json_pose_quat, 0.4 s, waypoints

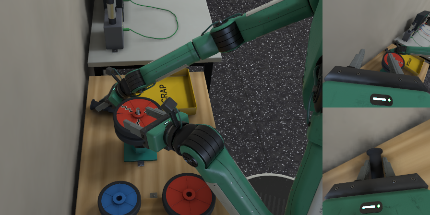R 838 6 27, 71 18 -68, 13 -98 -13, 35. L 518 351 431, 85 -41 -32, -46 -88 -9, 62. Camera 266 918 1125, 22 -65 -73, -94 -33 0
{"right": {"position": [0.838, 0.006, 0.027], "rotation": [0.084, -0.917, -0.037, -0.389], "gripper": 0.035}, "left": {"position": [0.518, 0.351, 0.431], "rotation": [0.103, 0.783, -0.219, 0.573], "gripper": 0.062}}

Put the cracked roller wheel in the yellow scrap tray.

{"right": {"position": [0.837, 0.007, 0.027], "gripper": 0.000}}
